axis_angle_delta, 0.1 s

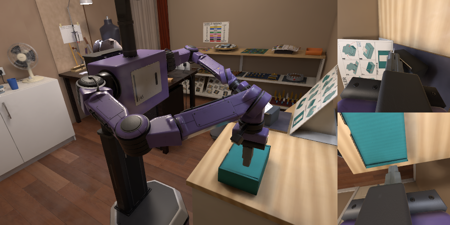R 592 -116 126, 2 0 -100, 100 -2 2, 0. L 524 341 123, 80 -22 -56, -54 15 -83, 0. Base. Camera 678 -673 573, -50 75 -44, 85 53 -7

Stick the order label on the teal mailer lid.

right position: 0.0 0.1 0.1; gripper: 0.0
left position: 0.0 0.9 3.4; rotation: 0.53 0.85 0.00 0.7; gripper: 0.0
base: 0.0 0.0 0.0
